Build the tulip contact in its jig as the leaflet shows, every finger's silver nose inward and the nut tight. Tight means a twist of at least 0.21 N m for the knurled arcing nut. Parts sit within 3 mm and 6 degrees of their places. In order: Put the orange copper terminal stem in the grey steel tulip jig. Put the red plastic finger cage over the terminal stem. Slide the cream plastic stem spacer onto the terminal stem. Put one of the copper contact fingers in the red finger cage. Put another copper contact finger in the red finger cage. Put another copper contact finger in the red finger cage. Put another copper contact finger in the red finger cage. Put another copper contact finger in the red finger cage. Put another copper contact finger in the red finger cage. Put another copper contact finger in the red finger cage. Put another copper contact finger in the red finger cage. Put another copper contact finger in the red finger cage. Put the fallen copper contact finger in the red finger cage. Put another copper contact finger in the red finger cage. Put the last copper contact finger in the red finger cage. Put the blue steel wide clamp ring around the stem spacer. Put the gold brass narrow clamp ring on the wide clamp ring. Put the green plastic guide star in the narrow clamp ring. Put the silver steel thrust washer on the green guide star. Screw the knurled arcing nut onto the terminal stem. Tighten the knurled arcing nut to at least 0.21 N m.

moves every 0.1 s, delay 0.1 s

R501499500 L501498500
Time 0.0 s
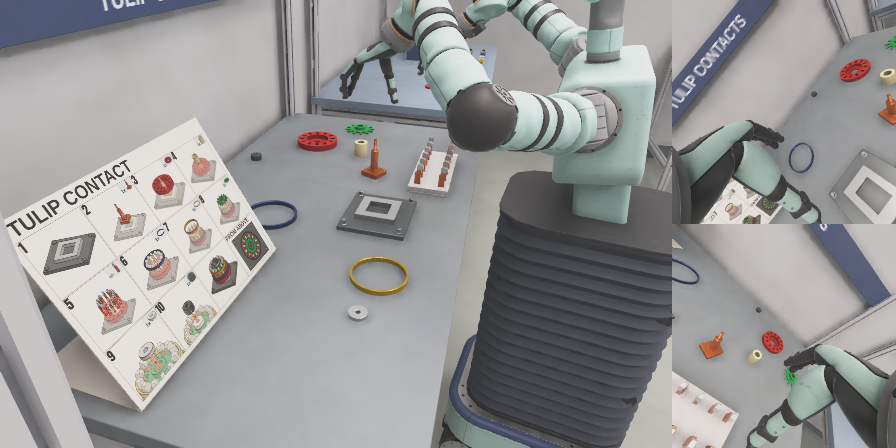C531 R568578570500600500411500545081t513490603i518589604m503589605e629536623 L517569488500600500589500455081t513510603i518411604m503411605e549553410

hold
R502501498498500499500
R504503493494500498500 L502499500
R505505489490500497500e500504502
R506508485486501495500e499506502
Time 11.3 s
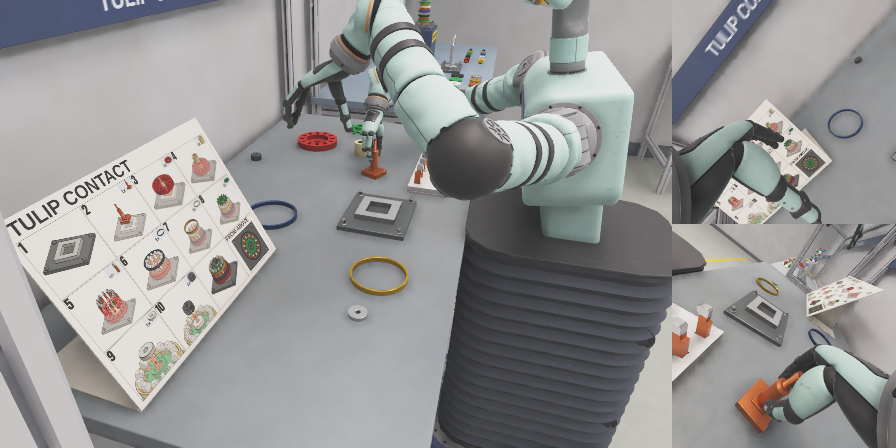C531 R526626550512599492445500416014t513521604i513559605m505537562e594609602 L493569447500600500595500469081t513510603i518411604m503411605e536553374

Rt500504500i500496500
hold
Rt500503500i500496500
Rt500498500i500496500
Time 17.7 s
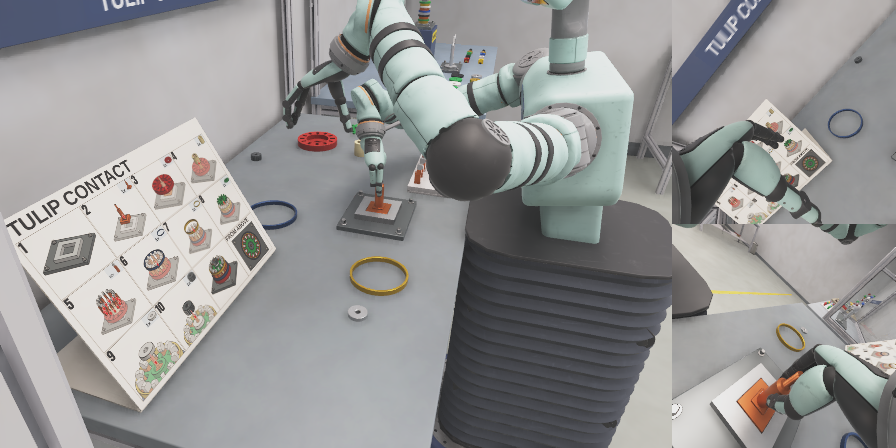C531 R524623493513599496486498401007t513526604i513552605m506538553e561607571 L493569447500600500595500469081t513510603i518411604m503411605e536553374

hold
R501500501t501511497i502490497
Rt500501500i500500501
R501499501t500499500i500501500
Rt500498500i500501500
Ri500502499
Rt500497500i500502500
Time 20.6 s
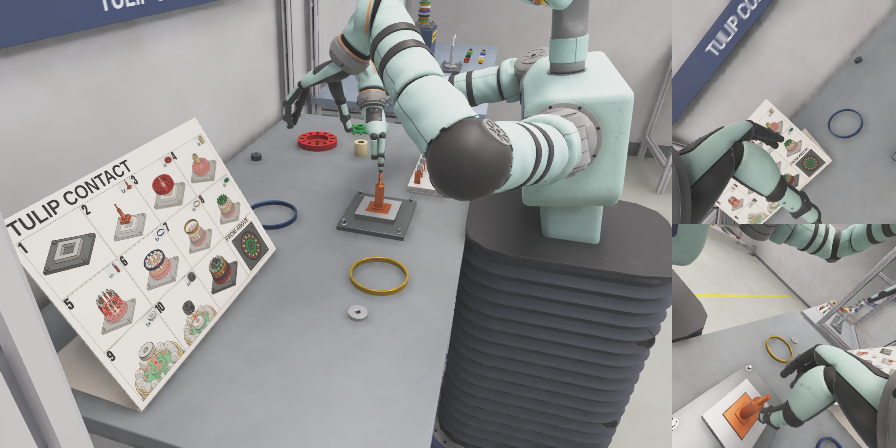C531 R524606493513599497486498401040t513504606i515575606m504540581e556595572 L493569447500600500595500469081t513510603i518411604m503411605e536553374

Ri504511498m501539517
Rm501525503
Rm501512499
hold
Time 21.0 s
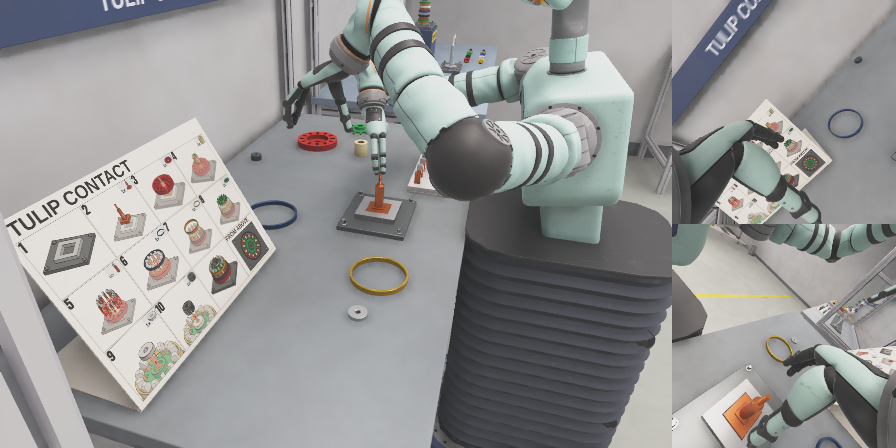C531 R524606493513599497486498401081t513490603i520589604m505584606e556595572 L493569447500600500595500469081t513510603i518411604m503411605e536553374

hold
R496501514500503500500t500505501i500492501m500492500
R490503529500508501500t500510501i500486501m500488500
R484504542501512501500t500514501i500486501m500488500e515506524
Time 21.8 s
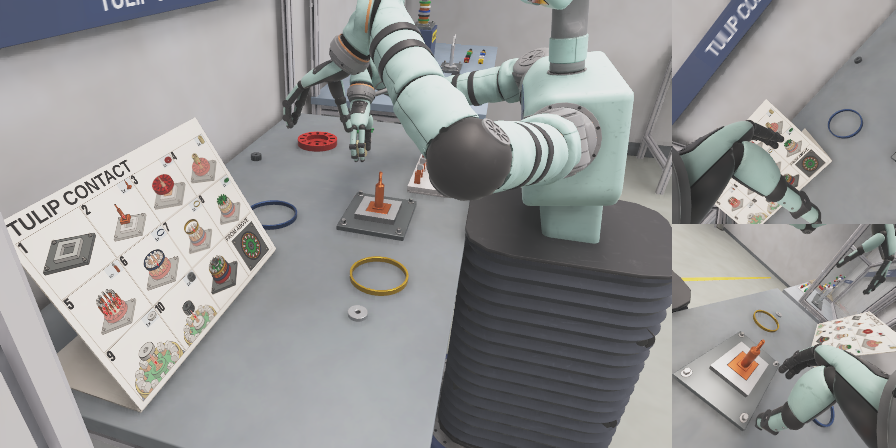C531 R514609519510599495458500409050t513507605i520569606m505570605e568597588 L493569447500600500595500469081t513510603i518411604m503411605e536553374

R478504556503522500500t500503500i500499500m500499500
R478504556503523500500t500509499i500496499m500495499e515499516
R478503556503524501500t500502500i500499500m500498500e513500513
R478503556503525500500t500507499i500496499m500496499
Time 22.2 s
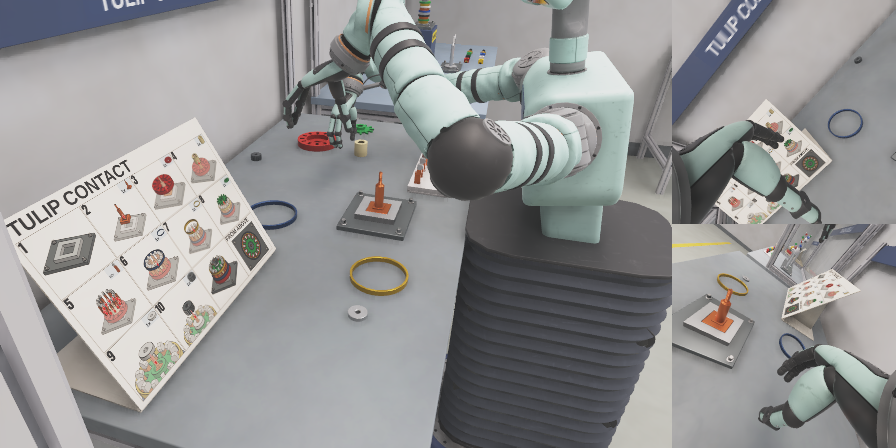C531 R504612544509599495430502429041t513513604i520566605m505567605e575596596 L493569447500600500595500469081t513510603i518411604m503411605e536553374

R478504556503526500500t500498500i500501500m500500501
R478504556503527500500
R478505555503527500500
R477506555504528499500m500501500
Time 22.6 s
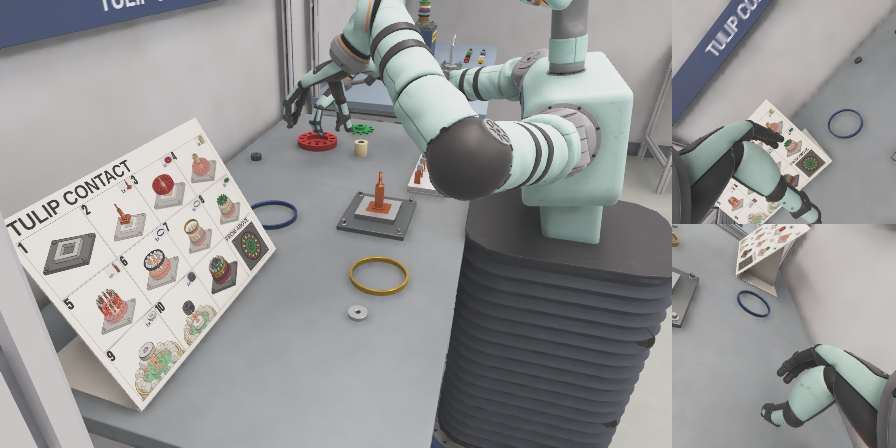C531 R494614569508600495408506462041t513513604i520566605m505566606e578593600 L493569447500600500595500469081t513510603i518411604m503411605e536553374

R477506555504530499500
R477508555503531499500
R478511554503532499500
R479516550503535498500
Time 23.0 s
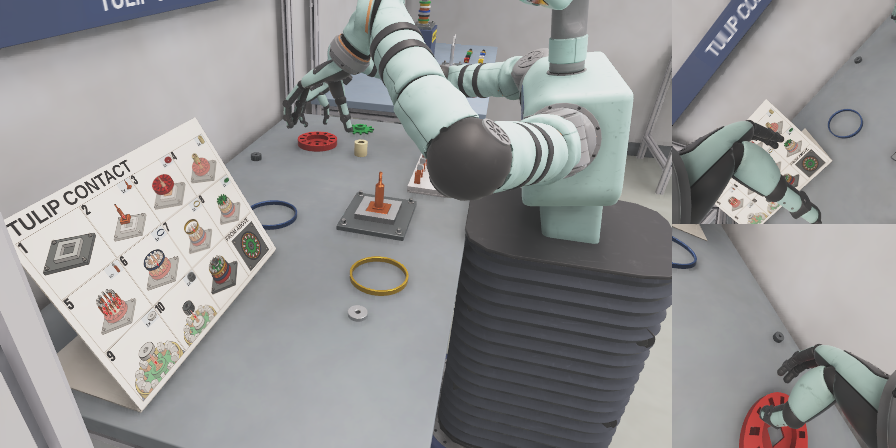C531 R484618594509599494401510506042t513512604i520567605m505567605e574589597 L493569447500600500595500469081t513510603i518411604m503411605e536553374

R481520545503535498500
R488522529503527498500
R495520513503518499500
R498511504502509500500
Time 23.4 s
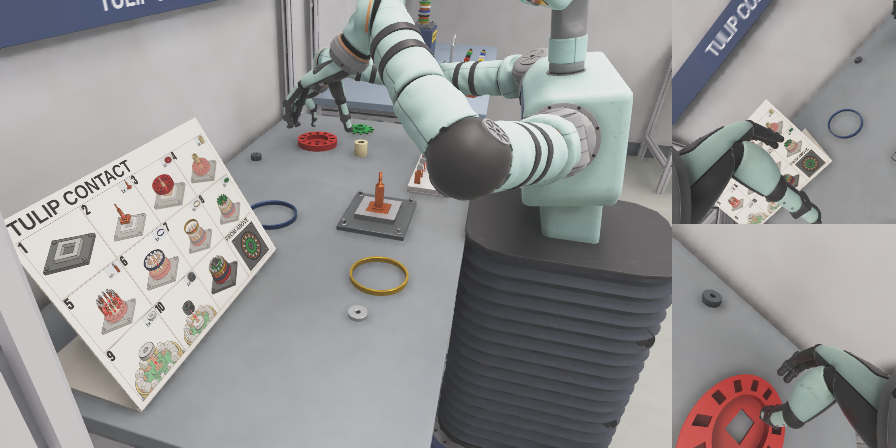C531 R477628611511599492414513549042t513512604i520567605m505567605e566587590 L492569447500600500595500469081t513510603i518411604m503411605e536553374

R500503500
R501500499501501501500
hold
hold
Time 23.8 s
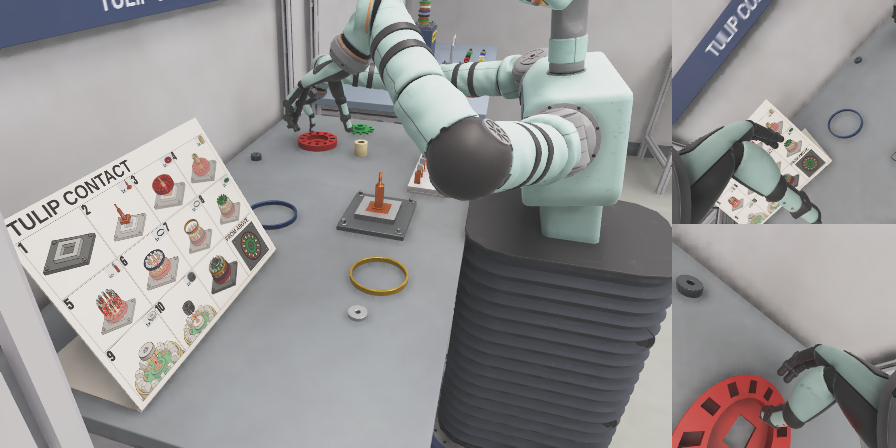C531 R477630612510599493417512554042t513512604i520567605m505567605e565588590 L493569447500600500595500469081t513510603i518411604m503411605e536553374

hold
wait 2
R502497499
hold
R502498499
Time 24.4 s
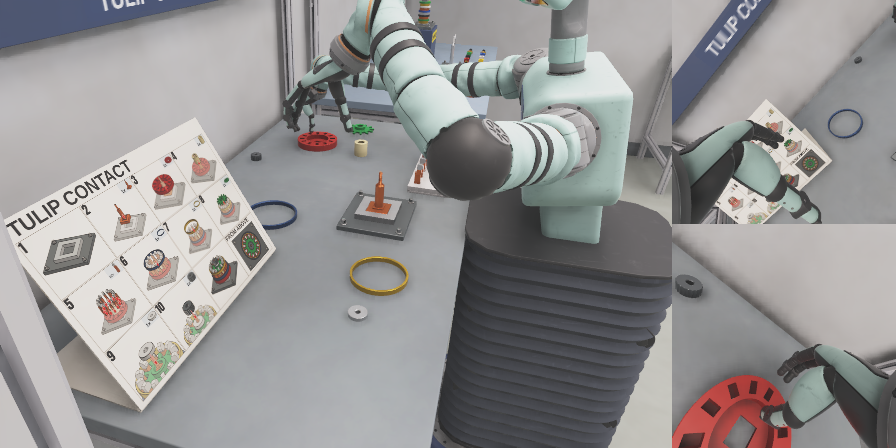C531 R477630611510599493417512554042t513512604i520567605m505567605e566588590 L493569447500600500595500469081t513510603i518411604m503411605e536553374

hold
hold
R503505500t500503500i500498500m500497500
R504512501i500499500m500498499
R504513501t501510499i500495500m500495499
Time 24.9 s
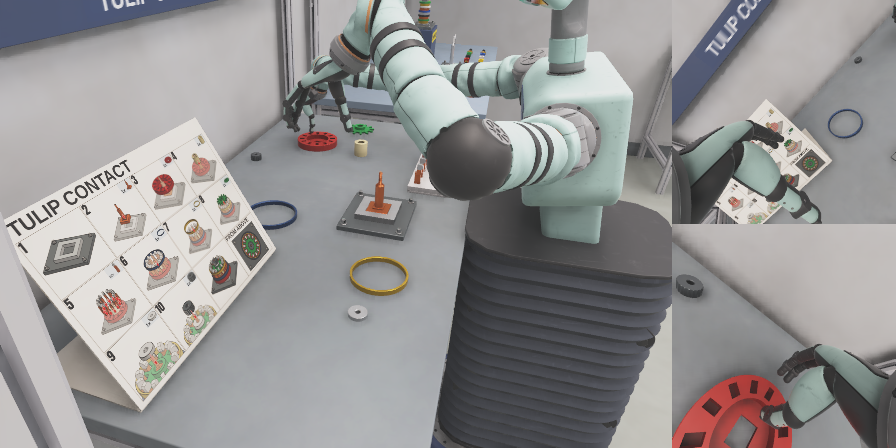C531 R477632611510599493417512554040t513513604i520566605m505566605e566589590 L493569447500600500595500469081t513510603i518411604m503411605e536553374

R503510500t500501500i501500500m500499500
Rt500508499i500496500m500496500
Rt499497500i500499500m500501500
Ri500499500m500501500
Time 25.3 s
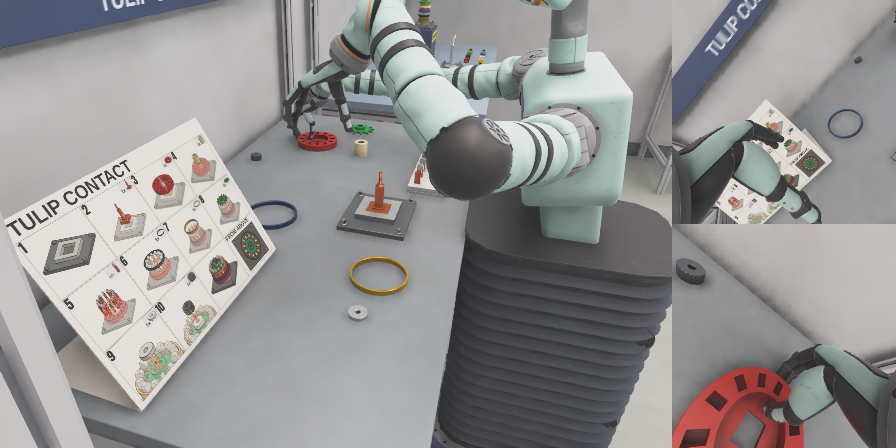C531 R478636612510599493417512554031t513519604i520564605m505562605e566591590 L493569447500600500595500469081t513510603i518411604m503411605e536553374

Rt500495501
R501499500t500501500i500498500m500498500
Rt500504500i500496500m500496500
Rt500505500i500496500m500496500
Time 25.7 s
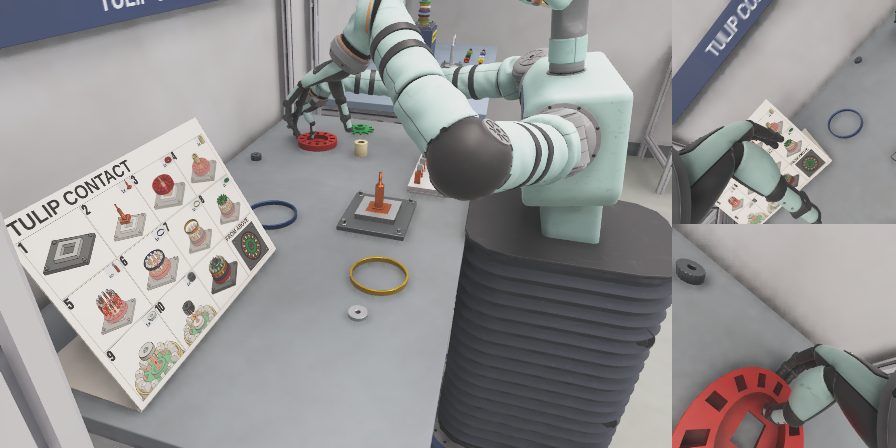C531 R477636612510599493417512554034t513516604i520562605m505563605e566591590 L493569447500600500595500469081t513510603i518411604m503411605e536553374

R502498499i500496500m500496500
Rt500503500i500496500m500496500
Rt500503500i500498500m500496500
Rt500503500i500501500m500496500
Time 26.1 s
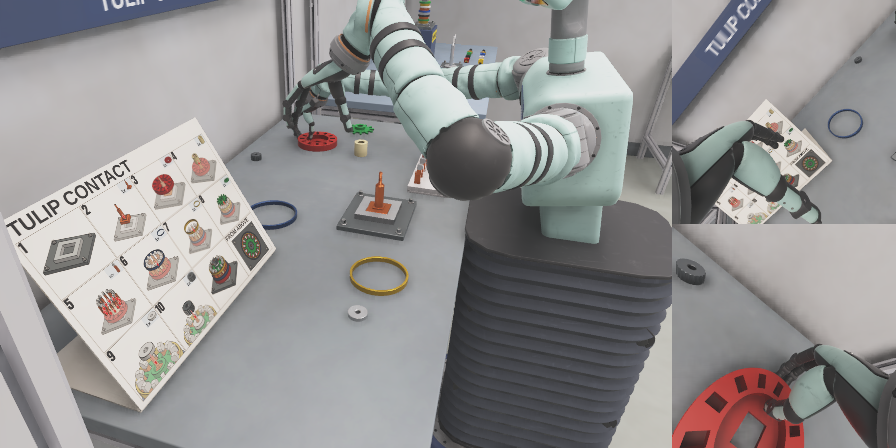C531 R477636612510599493417512554025t513520604i520558605m505558605e566591590 L493569447500600500595500469081t513510603i518411604m503411605e536553374

Rt500505499i500498499m500498499
Rt501517495i499491498m500493497
Rt503526490i498486496m500488495
Rt502521493i499490497m500490496
Rt502521493i499489497m499490496
hold
R502497500 L501498500
R502490500 L499494502500496500500
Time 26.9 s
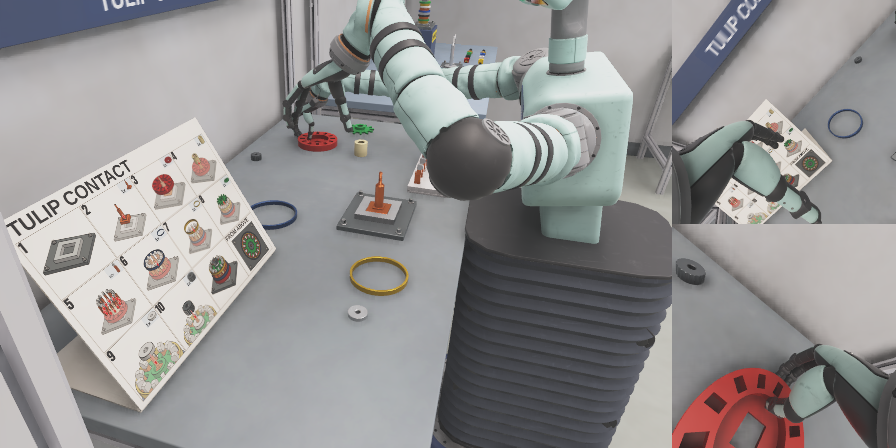C531 R477636612510599493417512554021t513523604i520557605m505556604e566591590 L492569447500600500595500469081t513510603i518411604m503411605e536553374

R503481498 L497490504500493500500
R509469493500502499500t502523492i498489497m500490496 L496488505500492501500
R517460487500504499500t503526490i498487497m500488496 L497489504500492501500
R529462478500505500500t503529488i498486496m500487495 L500493502500495500500
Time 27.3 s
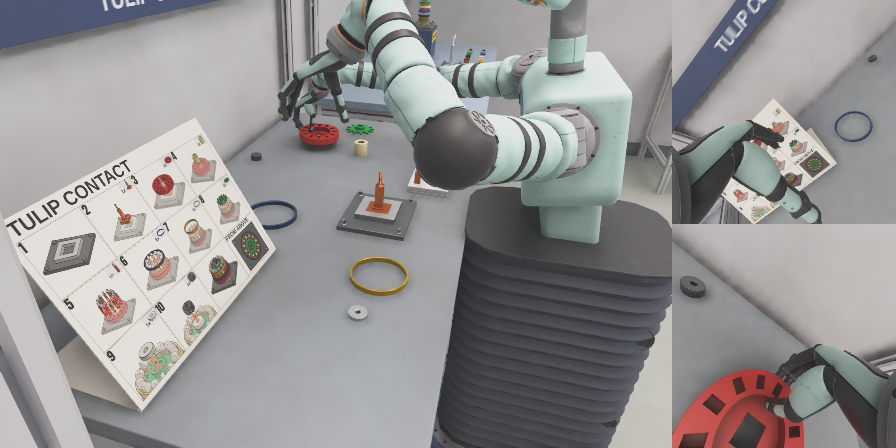C531 R481624609510599493418512557021t513523604i520556605m505556604e570588594 L490565449500600500598500480081t513510603i518411604m503411605e532551378

R538471470499506500500t504530487i498485495m500486494
R534479473499505499500 L502498500500499501500
R524485481499504498500
R512492490
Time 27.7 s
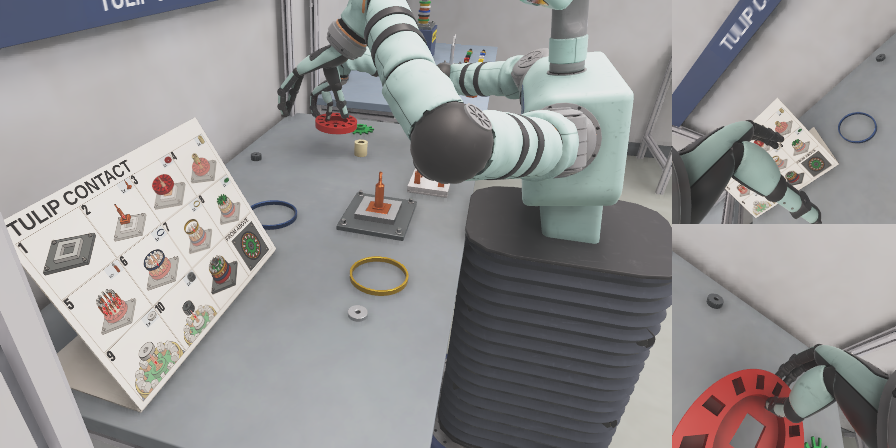C531 R494615598508599493423511563021t513523604i520556605m506556605e579589602 L491564450500600500598500482081t513510603i518411604m503411605e532551379

R504497496
hold
hold
L502498499
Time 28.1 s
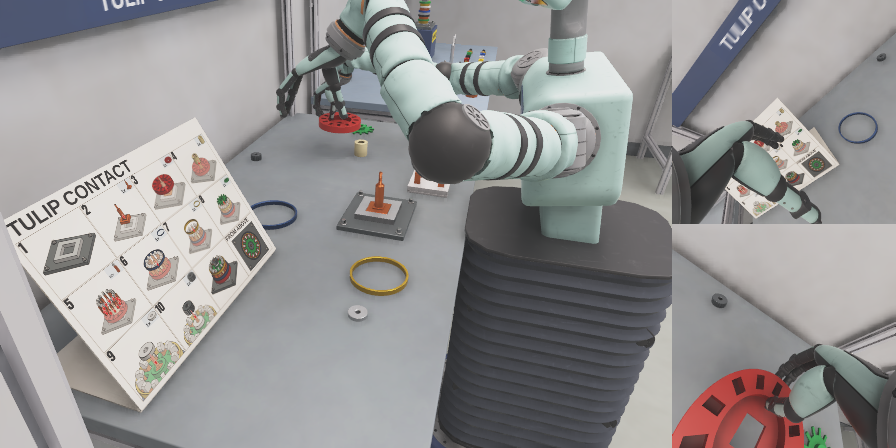C531 R495615597509599492423512563021t513523604i520556605m506556605e579589602 L490564450500600500598500482081t513510603i518411604m503411605e532551379

hold
B500503500
B498510500
B496519500
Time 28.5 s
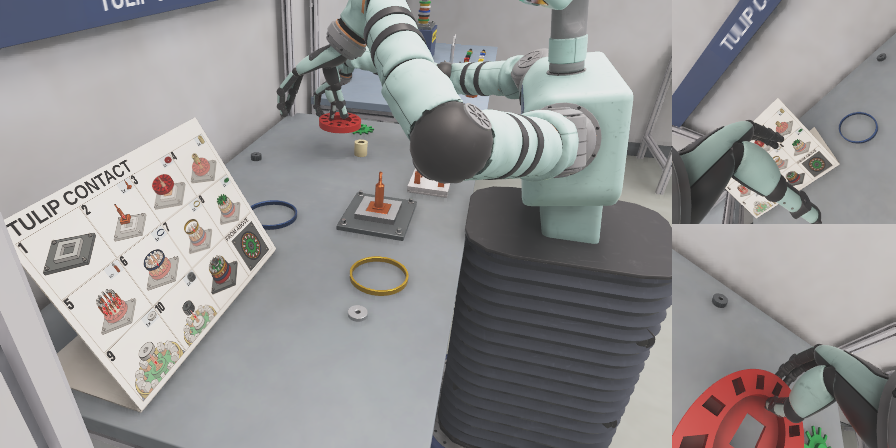C531 R494615596509599492423512563021t513523604i520556605m506556605e579589600 L490564449500600500598500482081t513510603i518411604m503411605e532551377

B494530500
B491540500
B490547500
B489554500
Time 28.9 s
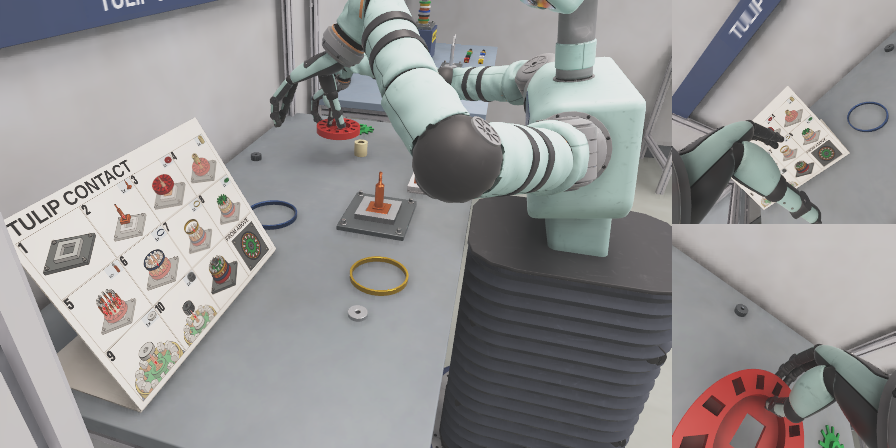C531 R493615578509599492423512563021t513523604i520556605m506556605e577589583 L488564431499600500598501482081t513510603i518411604m503411605e530551360

R501498500 B487559500
B486562500
B486564501
B487564501
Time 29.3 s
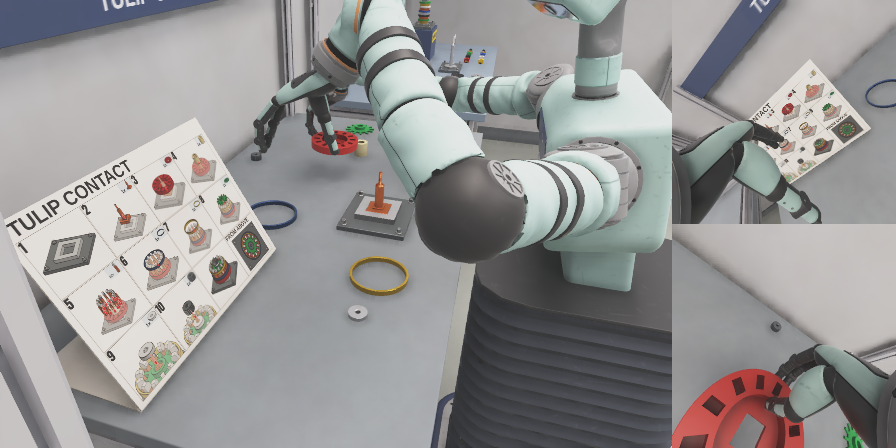C531 R490615551509599492423512563021t513523604i520556605m506556605e574589555 L485564403500600500598500482081t513510603i518411604m503411605e527551333

B487563500
B487559500
B488554500
B490547500
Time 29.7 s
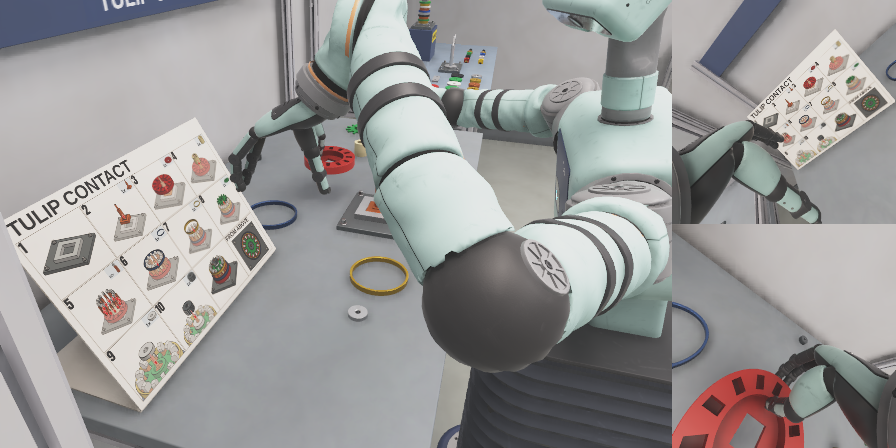C531 R487615523509599493423512563021t513523604i520556605m506556605e571589529 L482565375500600500598500482081t513510603i518411604m503411605e524551306

B492539500
B494530500
B496520500
B498510500
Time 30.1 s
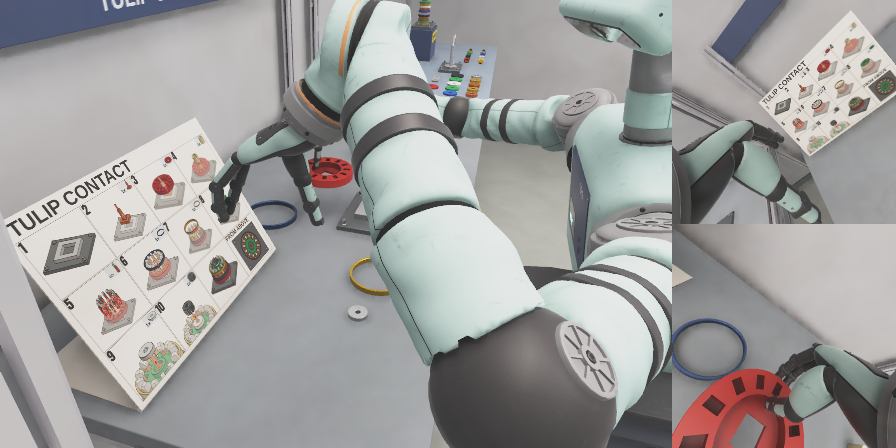C531 R485615509509599493423512563021t513523604i520556605m506556605e570589515 L481565361500600500598500482081t513510603i518411604m503411605e522551292

hold
hold
hold
hold
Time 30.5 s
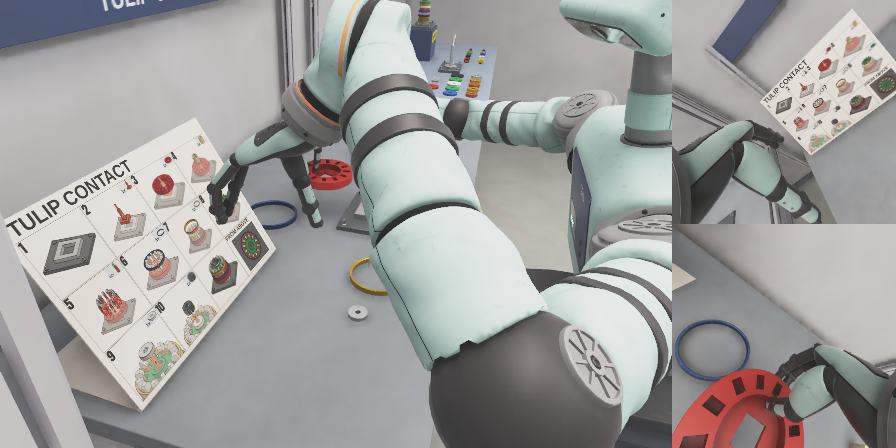C531 R485615509509599492423512563021t513523604i520556605m506556605e570589514 L481564362500600500598500482081t513510603i518411604m503411605e522551291

hold
hold
hold
hold
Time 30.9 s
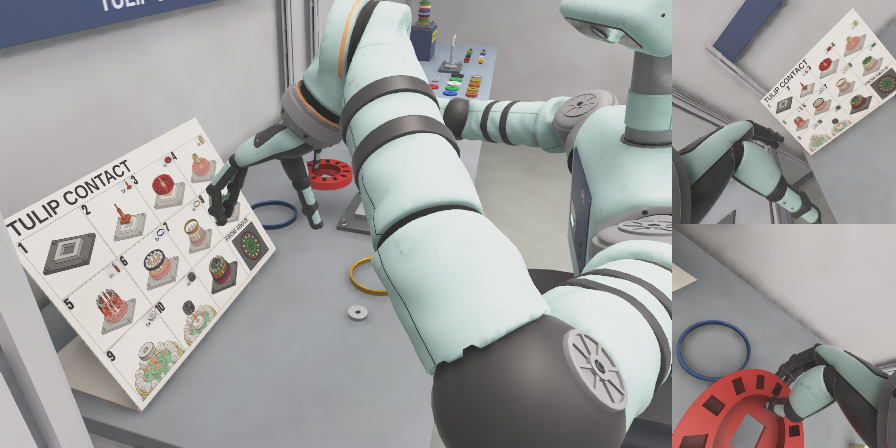C531 R485615509509599492423512563021t513523604i520556605m506556605e570589514 L481564361500600500598500482081t513510603i518411604m503411605e522551291

R511489496500498500500
R523480491500495500500
R536473486500491500500
R546470482499487500500
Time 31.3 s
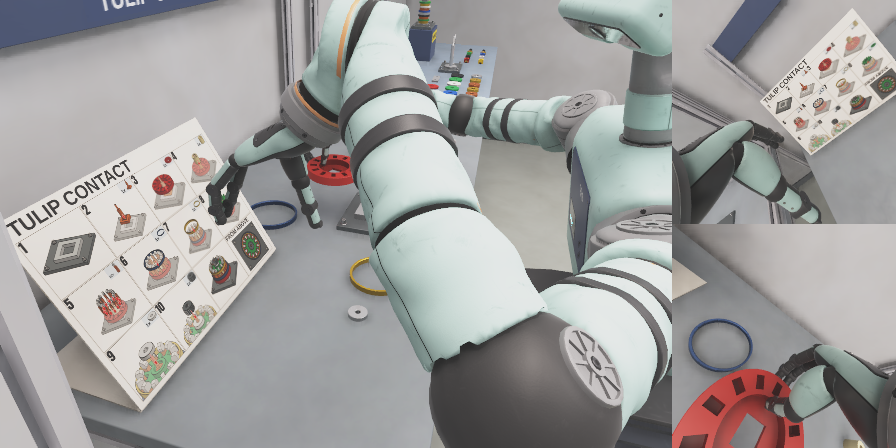C531 R494608505509599494418511557021t513523604i520556605m506556605e576586519 L481564362500600500598500482081t513510603i518411604m503411605e522551291

R551476480499484499500t505530487m499487495
R549485481499484499500
R534503487499488499500
R517518493499493498500e514515502
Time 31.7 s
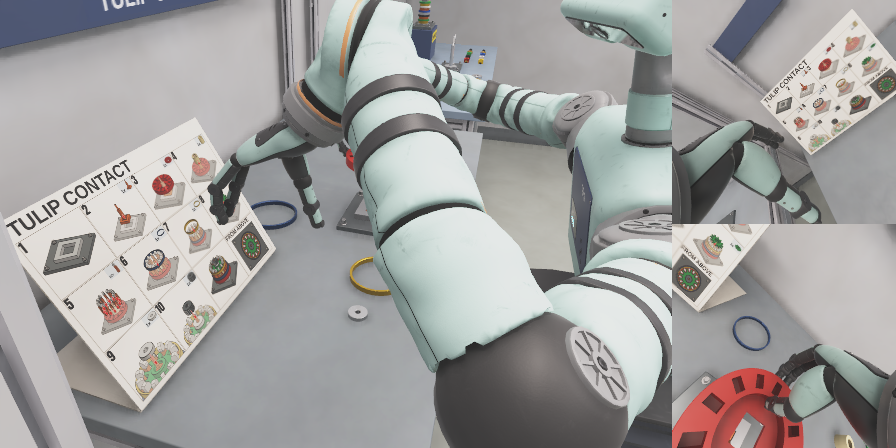C531 R513604498509599496408510538021t514523604i520556605m505556605e591583526 L481564361499600500598501482081t513510603i518411604m503411605e522551291

R506521497
R502515499500499499500
R501507499
R502501499
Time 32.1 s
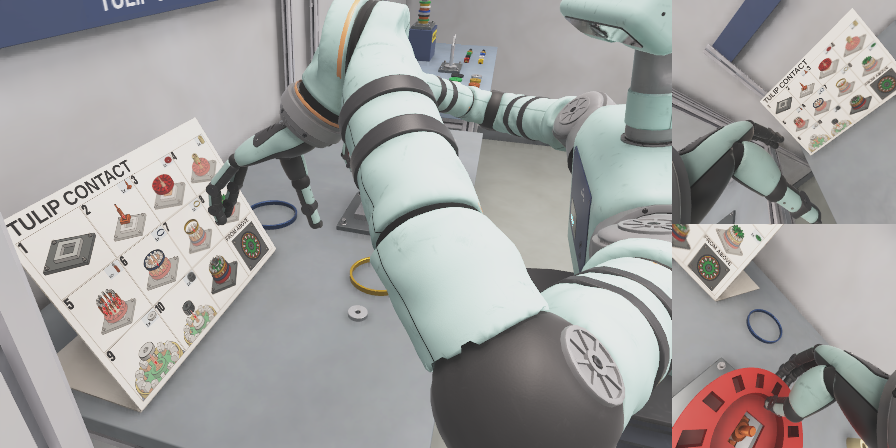C531 R514611497511599495407511535021t514523604i520556605m505556605e594588525 L481564362500600500598500482081t513510603i518411604m503411605e522551291

hold
R501498500
hold
hold
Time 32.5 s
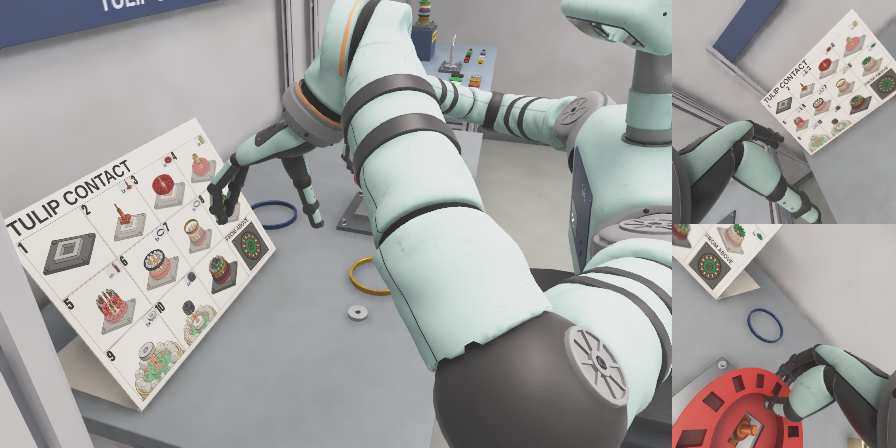C531 R514612497511599495407512535021t514523604i520556605m505556605e594588525 L481564362500600500598500482081t513510603i518411604m503411605e522551291

R500499500498500499500
R499501500497499498500
R499508500
R500514500499500499500
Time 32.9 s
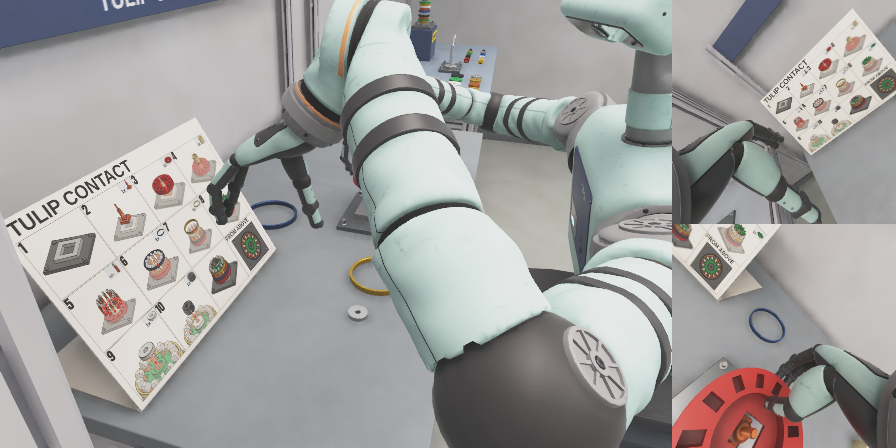C531 R513614497512599493407514534021t514523604i520556605m505556605e593590525 L481564362500600500598500482081t513510603i518411604m503411605e522551291

R501519500
R501523499
R502522499
R502518500e503517496
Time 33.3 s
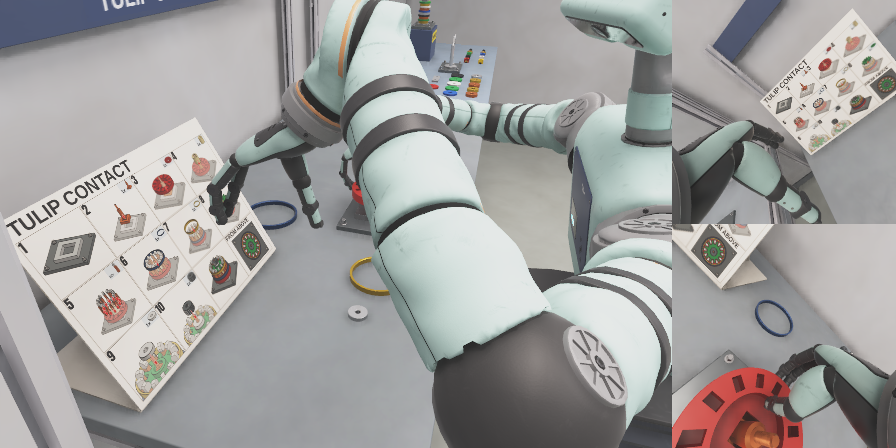C531 R513624497513599492407515534021t514523604i520556605m505556605e595596524 L481564362500600500598500482081t513510603i518411604m503411605e522551291

R501510500e500512496
R500503500
R501499499
Rt503530486
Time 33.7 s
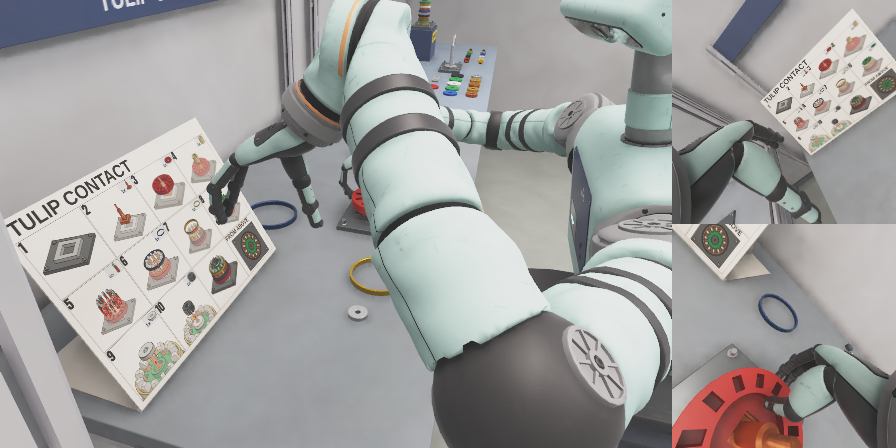C531 R513628497513599493407514534021t514523604i520556605m505556605e596599523 L481564362500600500598500482081t513510603i518411604m503411605e522551291

hold
hold
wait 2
R502498499
hold
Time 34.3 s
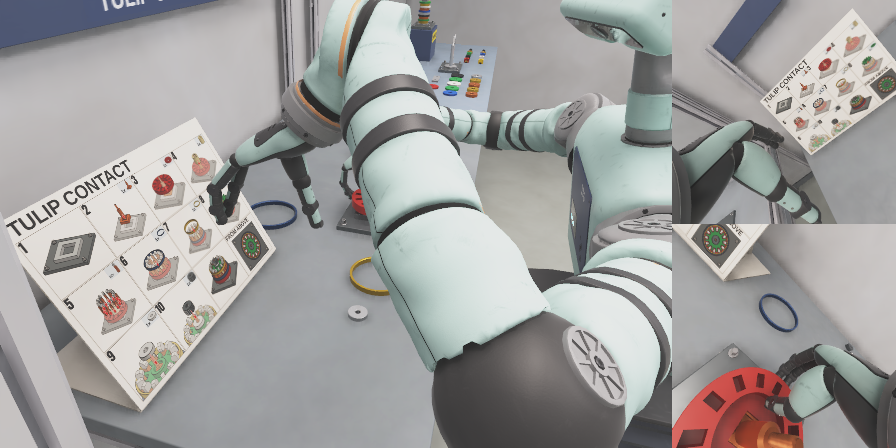C531 R513628497513599493407514534021t514523604i520557605m505556605e596599523 L481564362500600500598500482081t513510603i518411604m503411605e522551291

hold
hold
R501498500
R501500500t502529487
R501502500
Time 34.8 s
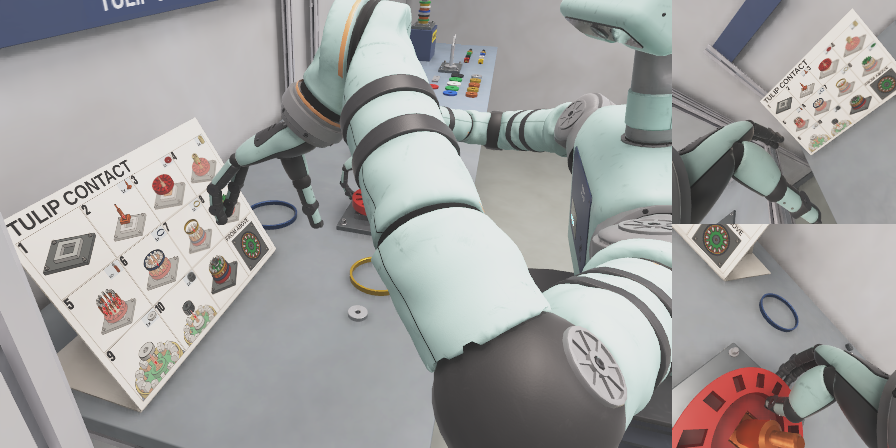C531 R514628497513599493407514534021t514523604i520557605m505556605e596599523 L481564362500600500598500482081t513510603i518411604m503411605e522551291

R501503499
R501502499
hold
hold
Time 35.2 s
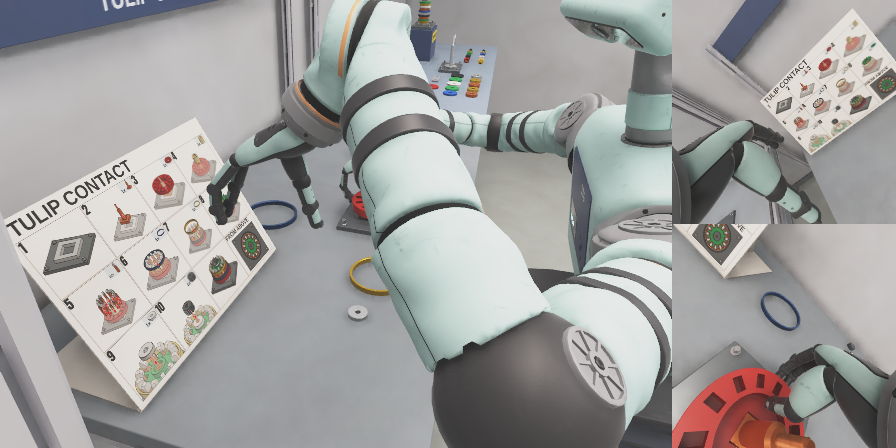C531 R514630497512599493407514534021t513523604i520557605m505556605e596600522 L481564361500600500598500482081t513510603i518411604m503411605e522551291

R502499500500500500500t502523491i498488496m500490496
Rt501508498i499496499m500496499
Rt500499500i500501500m500501500
Rt500499500i500501500
R501499500t500498500i500501500m500502500
Rt500498500i500502500m500502500
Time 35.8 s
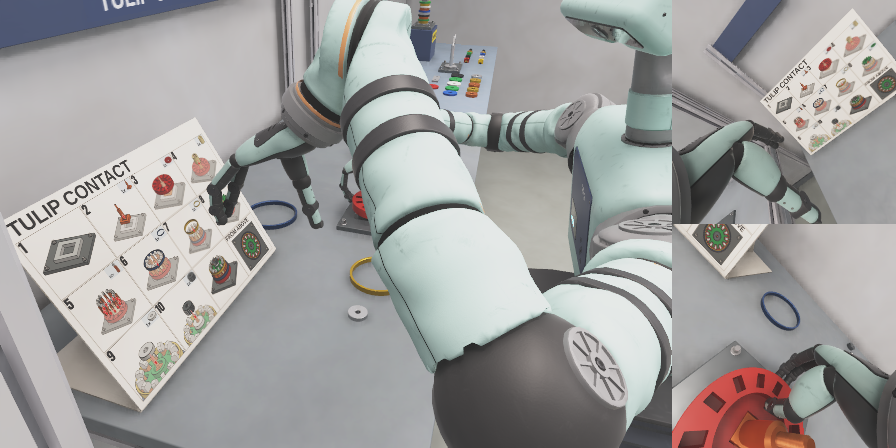C531 R514630497513599493407514534025t513521604i520559605m505558605e596600522 L481564361500600500598500482081t513510603i518411604m503411605e522551291

Rt500493500i500505500m500506500
Rt500492500i500508500m500507500
R501498500t500494500i500505500m500504500
Ri500501500
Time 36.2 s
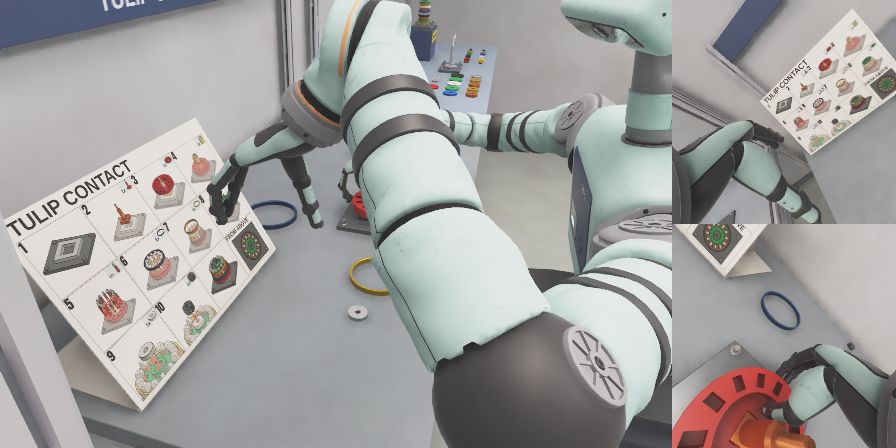C531 R514630497513599492407515534038t513515604i520565605m506565605e596600522 L481564362500600500598500482081t513510603i518411604m503411605e522551291

R501496500
R501484500
R501471500
R502465502500501501500
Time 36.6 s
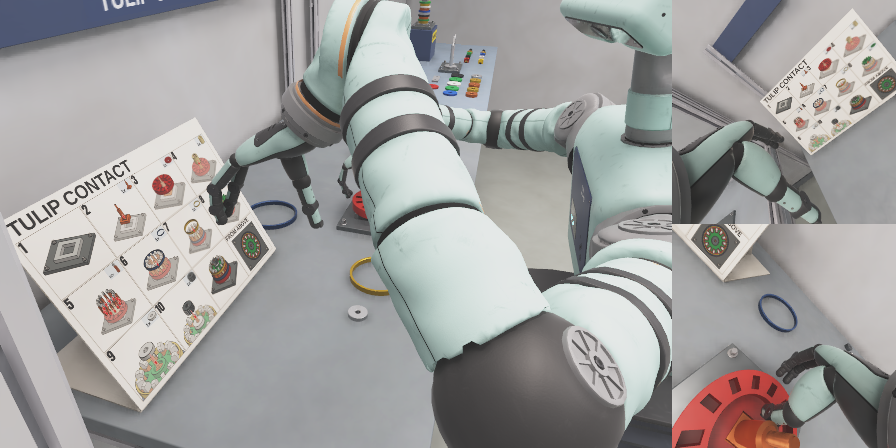C531 R514624497513599492407514534038t513514604i520564605m505564605e595596524 L481564362500600500598500482081t513510603i518411604m503411605e522551291

R502465509
R502474528501502501500
R503484547502504502500e515494505
R505492558502505503500e518501504
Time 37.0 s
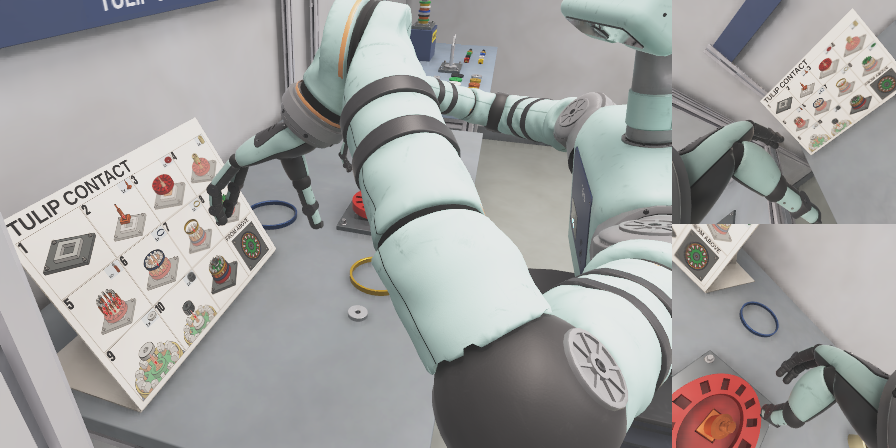C531 R514612509510599493408512538038t513514604i520564605m505564605e599589526 L481564361500600500598500482081t513510603i518411604m503411605e522551291

R505497563502504503500e516502503
R504500565502504502500e512503501
R504501564502504502500e506504499
R504503564502504502500e501505499
